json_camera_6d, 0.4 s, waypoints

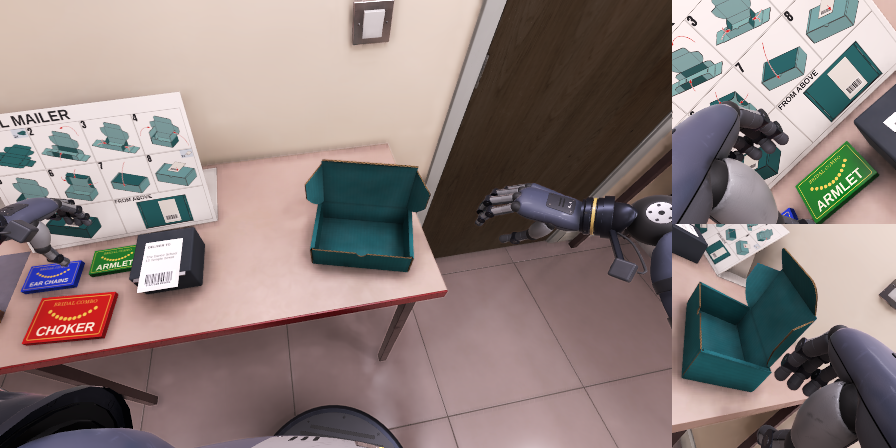R 301 8 618, -37 35 86, -78 -62 -8, 43, tips 15 18 124, 21 76 126, 4 75 125, -13 76 121, -27 78 109. L -504 30 623, 1 54 84, 1 84 -54, 73, tips 15 -3 124, 21 -91 126, 4 -91 125, -13 -91 122, -27 -91 108. Base. Head 9 54. Camera 662, 0 -58 -81
{"right": {"position": [0.301, 0.008, 0.618], "rotation": [-0.510, 0.701, -0.499, -0.778, -0.623, -0.079], "gripper": 0.043, "thumb": [0.015, 0.018, 0.124], "index": [0.021, 0.076, 0.126], "middle": [0.004, 0.075, 0.125], "ring": [-0.013, 0.076, 0.121], "little": [-0.027, 0.078, 0.109]}, "left": {"position": [-0.504, 0.030, 0.623], "rotation": [1.000, -0.012, -0.009, 0.005, 0.841, -0.541], "gripper": 0.073, "thumb": [0.015, -0.003, 0.124], "index": [0.021, -0.091, 0.126], "middle": [0.004, -0.091, 0.125], "ring": [-0.013, -0.091, 0.122], "little": [-0.027, -0.091, 0.108]}, "base": [0.000, 0.000, 0.000], "head": [0.149, 0.950]}

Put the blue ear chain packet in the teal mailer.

{"right": {"position": [0.301, 0.008, 0.619], "rotation": [-0.510, 0.701, -0.499, -0.779, -0.623, -0.078], "gripper": 0.042, "thumb": [0.015, 0.018, 0.124], "index": [0.021, 0.076, 0.126], "middle": [0.004, 0.076, 0.126], "ring": [-0.013, 0.076, 0.121], "little": [-0.028, 0.078, 0.109]}, "left": {"position": [-0.624, 0.073, 0.660], "rotation": [0.988, -0.125, 0.090, 0.154, 0.803, -0.576], "gripper": 0.073, "thumb": [0.015, -0.003, 0.124], "index": [0.021, -0.091, 0.125], "middle": [0.004, -0.091, 0.125], "ring": [-0.013, -0.091, 0.121], "little": [-0.027, -0.092, 0.109]}, "base": [0.000, 0.000, 0.000], "head": [0.149, 0.950]}
